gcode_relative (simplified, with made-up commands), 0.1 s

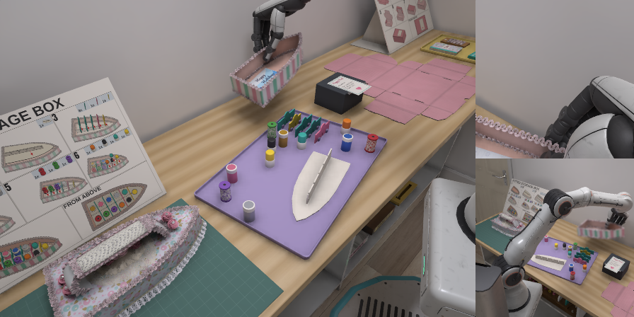R 694 -391 171, 8 28 -96, 95 -30 -1, 0, tips 22 54 176, 30 75 178, 6 73 178, -18 69 173, -39 73 155. Base. Camera 327 534 570, 36 -68 -64, -90 -42 -5

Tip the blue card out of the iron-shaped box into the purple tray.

G91 G1 X-5.2 Y19.2 Z7.0 A-2.8 B1.4 C2.7 S0.0
